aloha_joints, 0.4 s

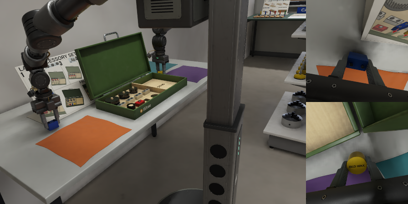R joints 34 58 -61 67 -60 -16 17, 411 -555 32, 0 0 -100, 94 -33 0, 43. L joints 65 11 -108 40 -57 1 107, 589 226 32, 0 0 -100, -27 -96 0, 44. Torso joints 946. Base. Camera -265 860 530, 43 -80 -41, -89 -44 -7
[1.139, 0.192, -1.888, 0.696, -0.998, 0.012, 1.873, 0.40, 0.601, 1.015, -1.062, 1.172, -1.051, -0.274, 0.293, 0.39, 0.946, 0.000, 0.000, 0.000]

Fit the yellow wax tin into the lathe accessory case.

[1.227, 0.325, -1.846, 1.034, -1.081, -0.092, 2.025, 0.35, 0.636, 1.122, -1.060, 1.373, -1.140, -0.278, 0.425, 0.35, 0.944, 0.000, 0.000, 0.000]
